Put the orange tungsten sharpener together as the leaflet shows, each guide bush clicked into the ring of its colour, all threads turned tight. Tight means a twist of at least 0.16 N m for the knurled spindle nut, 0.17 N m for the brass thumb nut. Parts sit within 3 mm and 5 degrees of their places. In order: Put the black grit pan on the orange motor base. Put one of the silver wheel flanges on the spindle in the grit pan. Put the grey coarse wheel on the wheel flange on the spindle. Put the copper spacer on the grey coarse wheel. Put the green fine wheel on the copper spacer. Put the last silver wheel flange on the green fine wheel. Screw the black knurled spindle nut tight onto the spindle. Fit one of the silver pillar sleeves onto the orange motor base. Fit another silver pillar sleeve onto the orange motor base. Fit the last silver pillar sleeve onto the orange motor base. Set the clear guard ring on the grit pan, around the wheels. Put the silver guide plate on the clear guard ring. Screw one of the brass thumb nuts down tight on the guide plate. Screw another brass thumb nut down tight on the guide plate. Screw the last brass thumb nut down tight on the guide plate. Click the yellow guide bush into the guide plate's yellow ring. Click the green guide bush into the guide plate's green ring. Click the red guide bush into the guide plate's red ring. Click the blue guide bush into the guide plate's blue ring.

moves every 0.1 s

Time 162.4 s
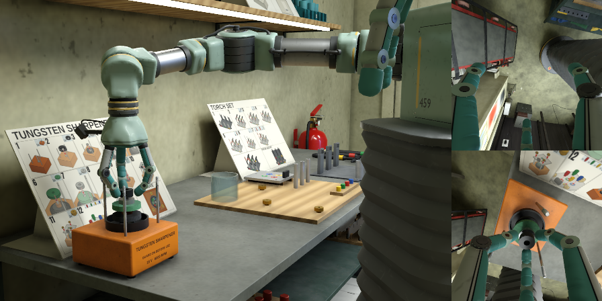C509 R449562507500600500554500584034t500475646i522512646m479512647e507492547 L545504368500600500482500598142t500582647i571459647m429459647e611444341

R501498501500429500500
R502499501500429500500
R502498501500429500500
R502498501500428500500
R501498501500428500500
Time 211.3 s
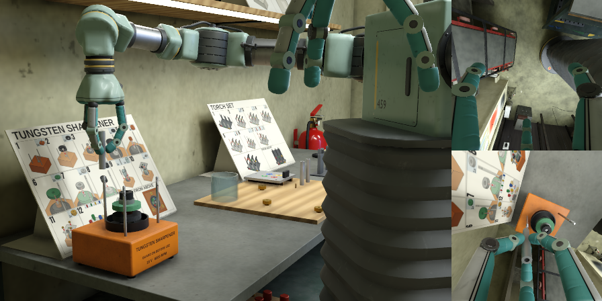C509 R436542515499600501577501436009t500487645i510506646m489506646e492491558 L528504379500600500483500599142t500582647i571459647m429459647e593445351

hold
hold
hold
hold
R502499503
hold
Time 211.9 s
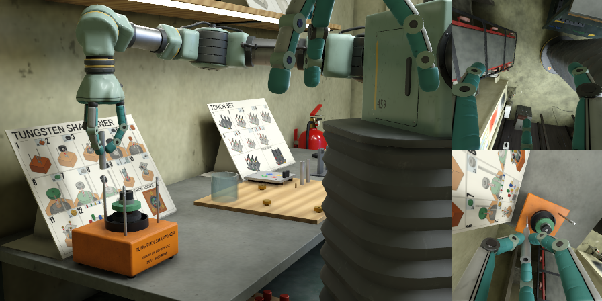C509 R436542515499600501577501436009t500487646i510506646m489505647e492491558 L528504379500600500484500599142t500582647i571459647m429459647e593445351

hold
hold
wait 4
R502504500
R502510499
R502512499
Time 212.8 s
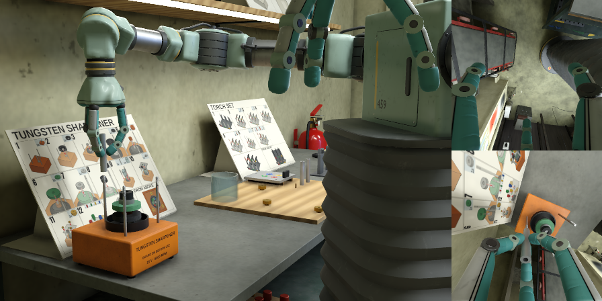C509 R436544515499600501577501436009t500487646i510506646m489505647e492492559 L528504379500600500484500599142t500582647i571459647m429459647e593445351

R501511500
R501508500
R502507501
R502504501
hold
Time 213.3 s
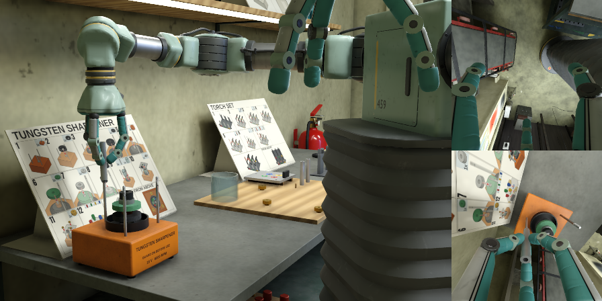C509 R436547515499600501577501436009t500487646i510506646m489505647e492494559 L528504379500600500484500599142t500582647i571459647m429459647e593445351

hold
hold
R501508501
R501519501
R501529501
R502534501
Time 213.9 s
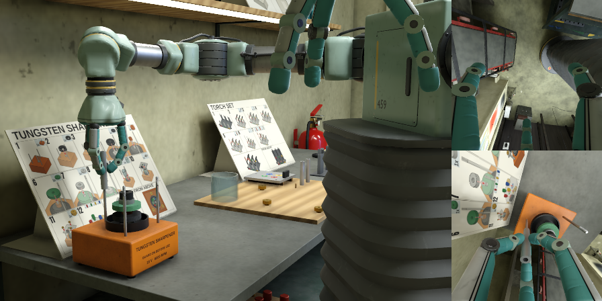C509 R436554515499600501577501436009t500487646i510506646m489505647e492497559 L528504379500600500484500599142t500582647i571459647m429459647e593445351

R502535501
R502536501500500500500
R501533501
R501530500
R501522500
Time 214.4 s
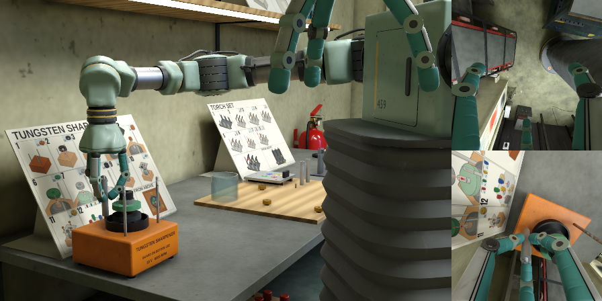C509 R436568515500600501577501436009t500487646i510506646m489505647e492506558 L528504379500600500483500599142t500582647i571459647m429459647e593445351

R502514500t499507496i494496496
R501506501
R502502501
hold
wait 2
R501500501t500504499i497498499m504497498
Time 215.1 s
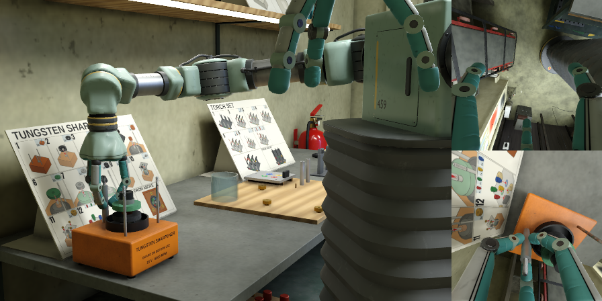C509 R436570515499600501577501436010t500486646i511506646m489506647e493508558 L528504379500600500484500599142t500582647i571459647m429459647e593445351

Rt500500501i499500500m501500500
Rt500498500i501501500m499501500
Rt500497500i502501500m497501500
Rt500496499i503502500m496502500
Ri503502500
Ri503502500m496503500
hold
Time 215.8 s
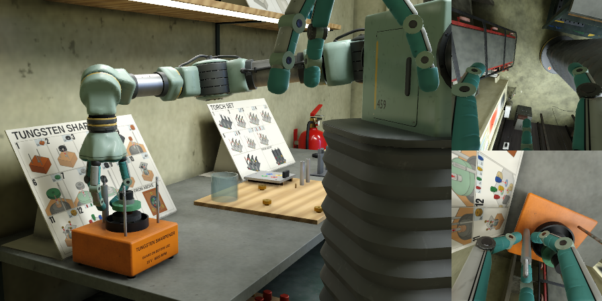C509 R436571515499600501577501436019t500482646i515508646m485508647e493509558 L528504379500600500484500599142t500582647i571459647m429459647e593445351

R502491501t500499501i502501501
R502479501
R502462501
R502447502
R506443507t500498500i502501500m499501500
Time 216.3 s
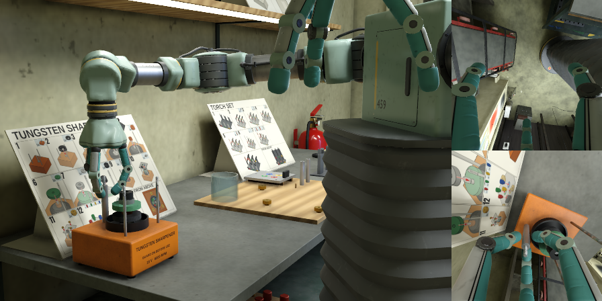C509 R437562515499600501577501436023t500481647i517509647m483510647e492503559 L528504379500600500484500599142t500582647i571459647m429459647e593445351

R513451515
R523467528
R533484541
R541496552e526505558
R546502557
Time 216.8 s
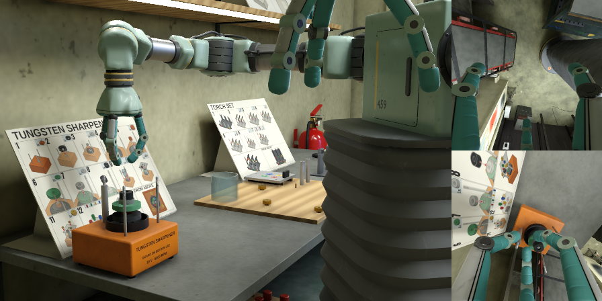C509 R445549526499600501577502436026t500479647i518510647m482510647e498496574 L528504379500600500484500599142t500582647i571459647m429459647e593445351

R548504559
R548504559
R548503558
R548504558
R548504558
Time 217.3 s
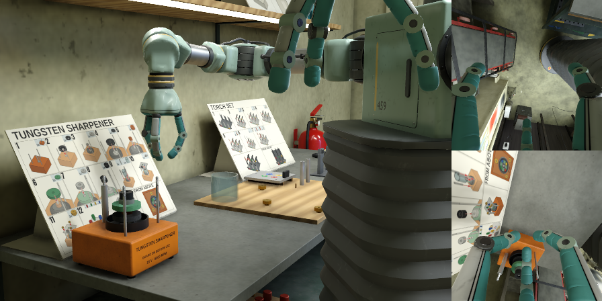C509 R464551549499600501577501436026t500479647i518510647m482510647e515498598 L528504379500600500484500599142t500582647i571459647m429459647e593445351

R548504558500501499500
R548504558
R548503558
R548503558
R547503558
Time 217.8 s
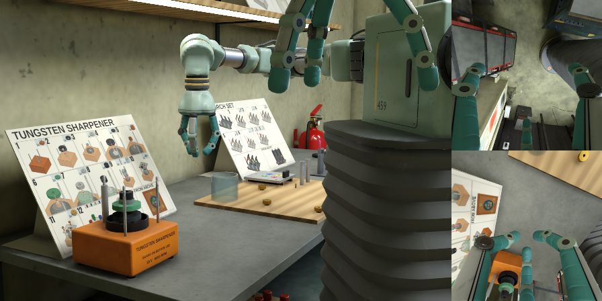C509 R484553573499600501576501436026t500479647i518510647m482510647e540498616 L528504379500600500484500599142t500582647i571459647m429459647e593445351

R547504557
R548504557
R548504557
R548504558
R548503558
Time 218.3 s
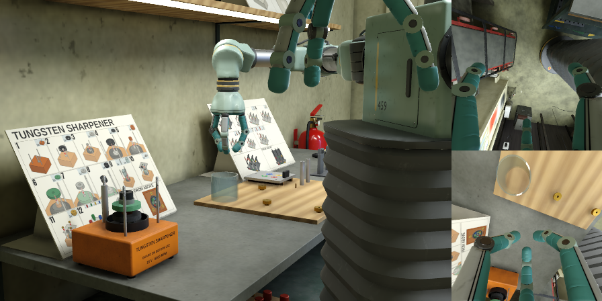C509 R502555597499600500576501436026t500479647i518510647m482510647e568496624 L528504379500600500484500599142t500582647i571459647m429459647e593445351

R548503558
R548503557
R548504557e553493497
R548504557e548496495
R547503557500500500500
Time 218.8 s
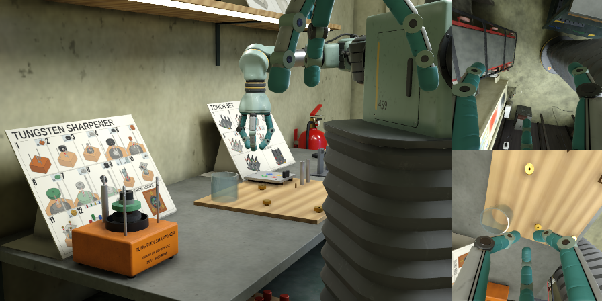C509 R522557620500600500576501436026t500479647i518510647m482510647e592493624 L528504379500600500484500599142t500582647i571459647m429459647e593445351

R548504557
R548504557
R548504558
R548503558e524497493
R548503558e519498494
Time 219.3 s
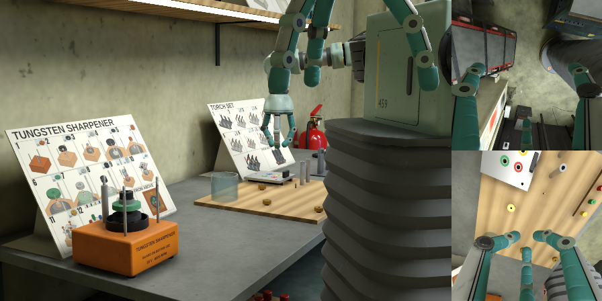C509 R541559644500600500576500436026t500479647i518510647m482510647e606490621 L528504379500600500484500599142t500582647i571459647m429459647e593445351

R548503557e513499496
R546504554e509500497
R542506550e502502500
R533511539e498507502
R522518526e497510502
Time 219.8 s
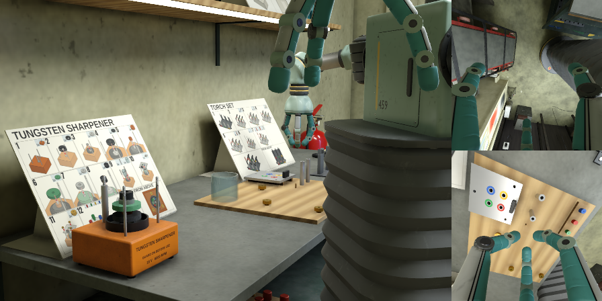C509 R557561664500600500576500435026t500479647i518510647m482510647e610491620 L528504379500600500483500599142t500582647i571459647m429459647e593445351

R512519513e497511502
hold
R503505501
hold
hold
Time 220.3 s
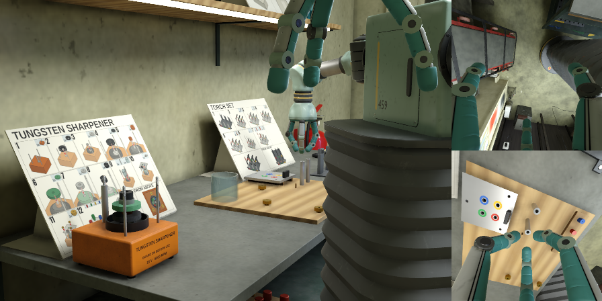C509 R561567669500600500576500436026t500479647i518510647m482510647e609494620 L528504379500600500484500599142t500582647i571459647m429459647e593445351

hold
hold
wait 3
R501498498
hold
R501498498
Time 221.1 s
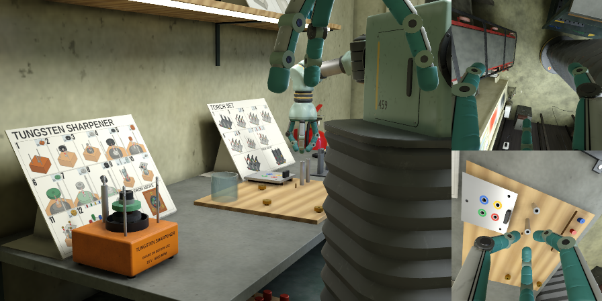C509 R561567669500600500576500436026t500479647i518510647m482510647e610494620 L528504379500600500484500599142t500582647i571459647m429459647e593445351

hold
hold
R502507498
R502517498
R502529498
R502535498
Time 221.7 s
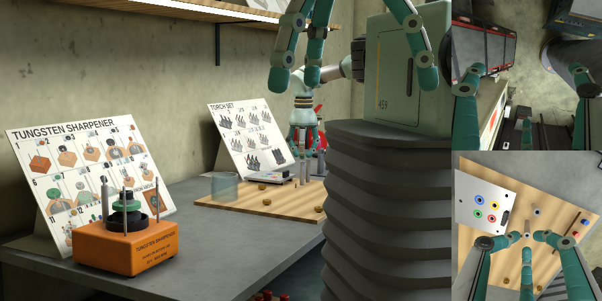C509 R561573668500600500576500435026t500479647i518510647m482510647e610496620 L528504379500600500484500599142t500582647i571459647m429459647e593445351

R502536499e493521503
R501534499e494521502
R501526499500500500500e495516501
R501519499e497512500
hold
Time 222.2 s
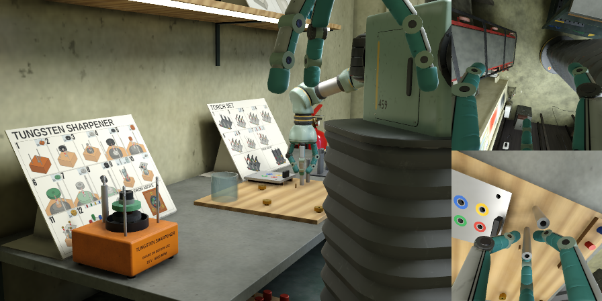C509 R561585668500600500576500435026t500479647i518510647m482510647e608503621 L528504379500600500484500599142t500582647i571459647m429459647e593445351

hold
hold
R501499499
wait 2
Rt500505500i495497500m505497500
hold
Rt500505500i495497500m505497500
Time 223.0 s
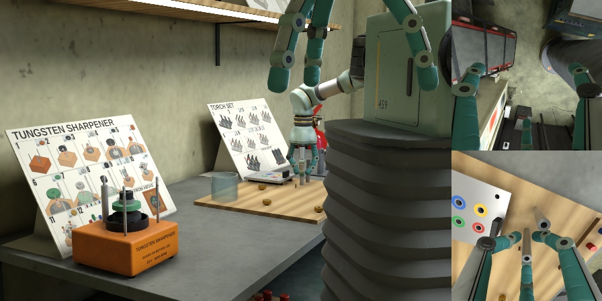C509 R561586668500600500576500435019t500482647i515509647m485509647e607504621 L528504379500600500484500599142t500582647i571459647m429459647e593445351

Rt500505500i495497500m505497500
Rt500505500i495497500m505497500
Rt500505500i495497500m505497500
Rt500502499i497499498m503499498
Rt500504497i493496495m507496495
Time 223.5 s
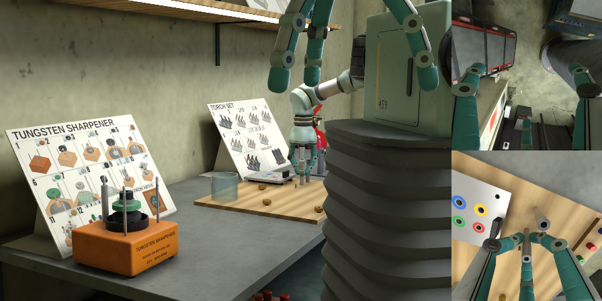C509 R561586668500600500576500436010t500487647i511506648m489507648e607504621 L528504379500600500484500599142t500582647i571459647m429459647e593445351

Rt500507495i489494493m510494493
Rt500507496i490495494
R501494499i491496495m509495495
R501487499
R502481499
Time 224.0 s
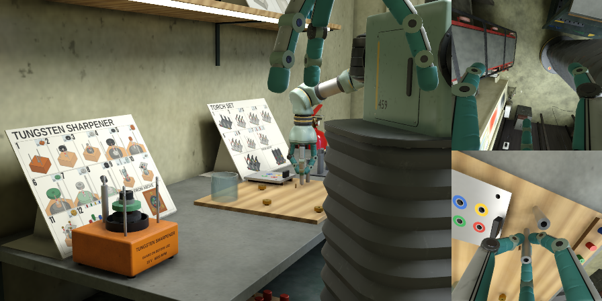C509 R561585668500600500576500436009t500487646i511506646m489506646e608503621 L528504379500600500484500599142t500582647i571459647m429459647e593445351

R502478500
R502481499
hold
hold
hold
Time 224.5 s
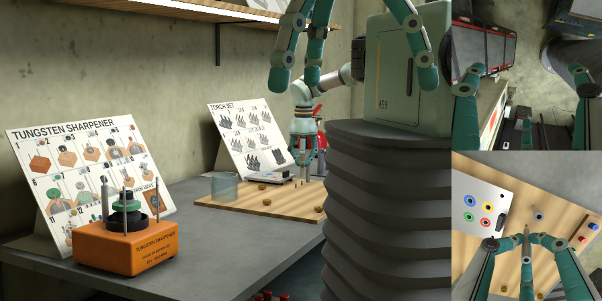C509 R561579668500600500576500436009t500487646i511506646m489506646e609499620 L528504379500600500484500599142t500582647i571459647m429459647e593445351

hold
R497492493
R492486485
R482482469e507493498
R474483456e506494497
R467484445e503497499
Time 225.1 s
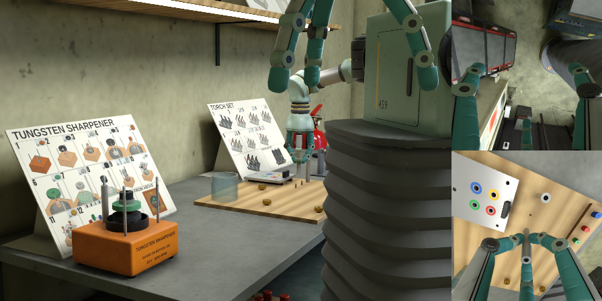C509 R556575661500600500576500436009t500487646i511506646m489506646e611497620 L528504379500600500484500599142t500582647i571459647m429459647e593445351

R465485440
R464485438
R463485438
R463484438
R463484437499500500500e478500507
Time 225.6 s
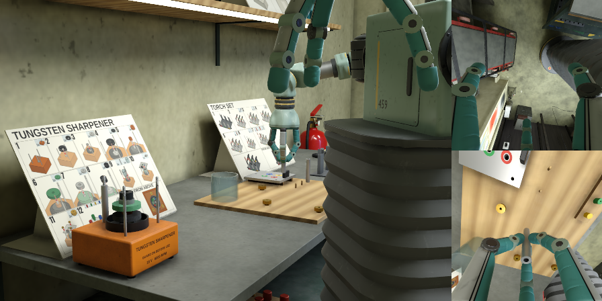C509 R541569636500600501576500435009t500487646i511506646m489506646e608495620 L528504379500600500484500599142t500582647i571459647m429459647e593445351

R463484437e472504508
R463485437e466507509
R463484438
R463485438
R463484438
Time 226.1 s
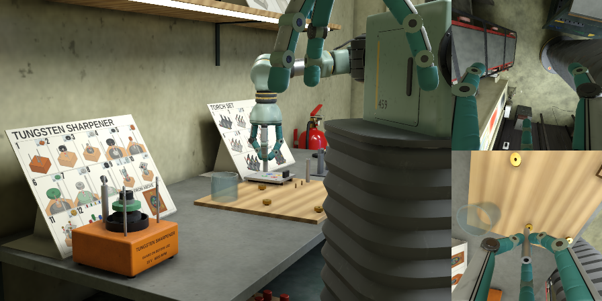C509 R526563611500600500576500435009t500487646i511506646m489506646e594497624 L528504379500600500483500599142t500582647i571459647m429459647e593445351

R463485438
R464484438
R464485438
R463484438
R463485438
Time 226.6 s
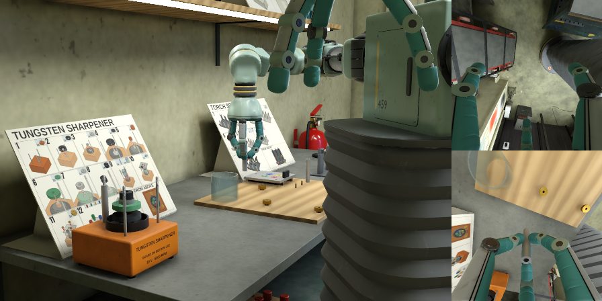C509 R510558586500600500576500435009t500487646i511506646m489506646e569497624 L528504379500600500484500599142t500582647i571459647m429459647e593445351

R463484438499500501500
R464485438i491496496m509494495
R464484438e427495473 Le500500500
R464485438499500500500
R463484438
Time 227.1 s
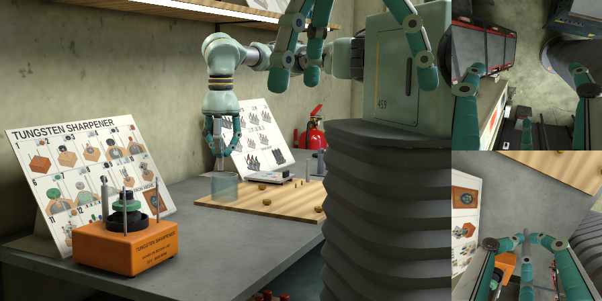C509 R495552561500600500576500435009t500487646i511506647m489506646e540496616 L528504379500600500483500599142t500582647i571459647m429459647e593445351

R463484438
R463484438
R463484438
R464485438
R464485438
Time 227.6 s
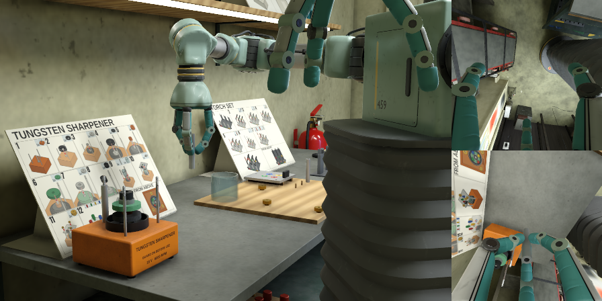C509 R479546536500600499576499435009t500487646i511506647m489506646e514493597 L528504379500600500484500599142t500582647i571459647m429459647e593445351

R464486438
R463486438
R463489438
R463492438
R464496439
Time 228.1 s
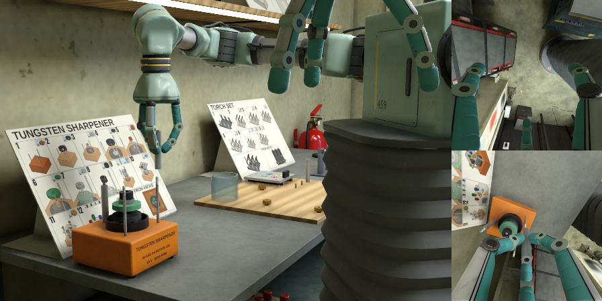C509 R463541510500600499576499435009t500487646i511506647m489506646e498489572 L528504379500600500483500599142t500582647i571459647m429459647e593445351

R466498442
R472500452
R479501465
R488501481
hold
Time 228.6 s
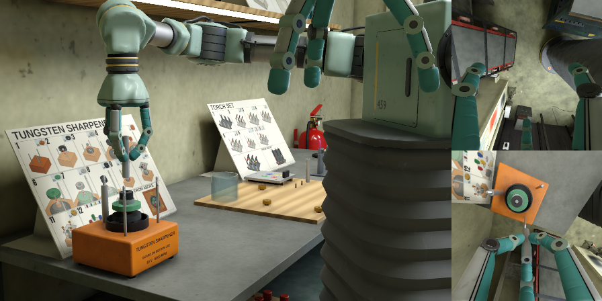C509 R452542491500600499576499435009t500487646i511506647m489506646e491488551 L528504379500600500484500599142t500582647i571459647m429459647e593445351

R500500499499500501500
R501499501
hold
hold
hold
